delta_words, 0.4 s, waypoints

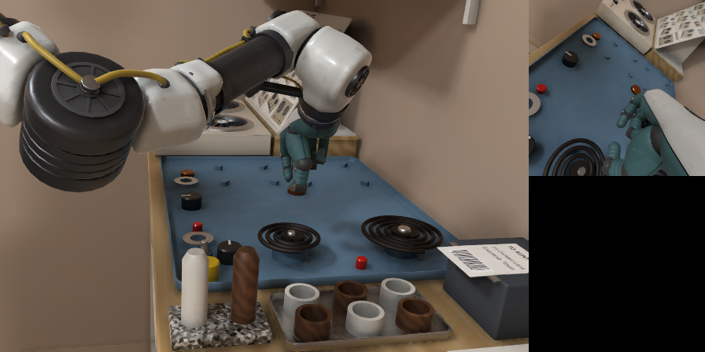R 59 275 772, 0 100 1, -16 -1 99, 11, tips 17 28 106, 18 66 108, 6 43 74, -10 40 66, -22 39 60. Base. Camera 369, 2 32 95, 100 -6 0

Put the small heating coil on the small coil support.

R right 2 down 18 near 41 ccw 11 close 1t500500499i500500500m500500500r500500500l500500500 B500500500
